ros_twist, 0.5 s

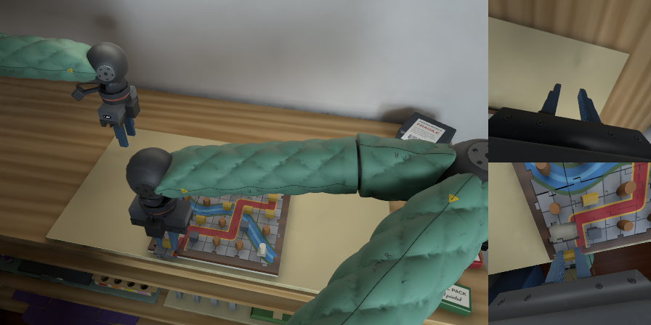R 474 -50 48, -1 0 -100, 6 -100 0, 19. L 707 157 95, 0 0 -100, 100 7 0, 34. Camera 77 -316 733, 69 18 -70, 27 -96 2

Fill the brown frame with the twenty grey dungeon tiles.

right_twist: {linear: {x: 0.025, y: 0.005, z: 0.041}, angular: {x: 0.00, y: 0.00, z: 0.00}}
right_gripper: {position: 0.000}
left_twist: {linear: {x: 0.001, y: 0.001, z: -0.001}, angular: {x: 0.00, y: 0.00, z: 0.00}}
left_gripper: {position: 0.034}
